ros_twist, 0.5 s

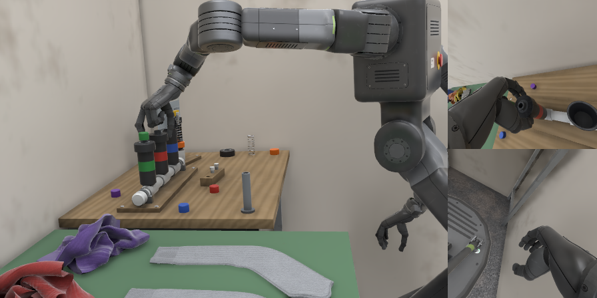R 59 -280 477, 0 0 -100, 100 0 0, 40, tips 15 20 124, 21 74 126, 4 75 125, -12 75 122, -28 77 109. L 564 303 956, 0 0 -100, -59 -81 0, 47, tips 16 -15 124, 24 -76 125, 6 -77 125, -10 -40 63, -21 -39 57. Base. Camera -282 1353 1180, 51 -84 -20, -86 -51 -6

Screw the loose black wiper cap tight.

right_twist: {linear: {x: 0.000, y: 0.000, z: 0.000}, angular: {x: 0.00, y: 0.00, z: 0.00}}
right_gripper: {position: 0.040}
right_thumb: {thumb_x: 0.000, thumb_y: 0.000, thumb_z: 0.000}
right_index: {index_x: 0.000, index_y: 0.000, index_z: 0.000}
right_middle: {middle_x: 0.000, middle_y: 0.000, middle_z: 0.000}
right_ring: {ring_x: 0.000, ring_y: 0.000, ring_z: 0.000}
right_little: {little_x: 0.000, little_y: 0.000, little_z: 0.000}
left_twist: {linear: {x: 0.000, y: -0.003, z: -0.002}, angular: {x: 0.00, y: 0.01, z: -1.80}}
left_gripper: {position: 0.032}
left_thumb: {thumb_x: -0.002, thumb_y: -0.003, thumb_z: 0.000}
left_index: {index_x: -0.001, index_y: 0.004, index_z: 0.000}
left_middle: {middle_x: 0.000, middle_y: 0.005, middle_z: -0.001}
left_ring: {ring_x: 0.000, ring_y: 0.000, ring_z: -0.009}
left_little: {little_x: 0.000, little_y: 0.000, little_z: -0.005}
cmd_vel: {linear: {x: 0.000, y: 0.000}, angular: {z: 0.000}}
